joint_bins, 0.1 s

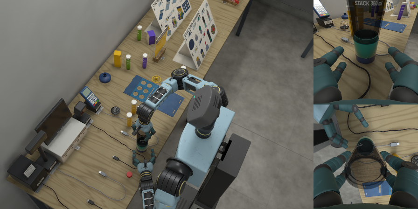R joints 59 29 -77 119 65 -100 93, 345 -44 189, 1 0 -100, 99 -13 1, 52, tips 19 -34 130, 19 35 131, -19 38 131, -19 -38 131. L joints -13 41 -54 105 23 11 81, 309 7 57, 55 -79 -26, -82 -57 0, 86, tips 19 51 131, 19 -51 131, -19 -51 131, -19 51 131. Torso joints 861. Base. Camera -7 694 1737, 20 -51 -84, -88 -47 7

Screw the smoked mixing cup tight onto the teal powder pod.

129 128 129 129 129 127 128 85 128 128 128 128 128 128 128 128 128 128 128 128 128 128 128 128 128 128 128 182 128 125 129 128 132 128 128 132 128 128 124 128 128 128 128 128
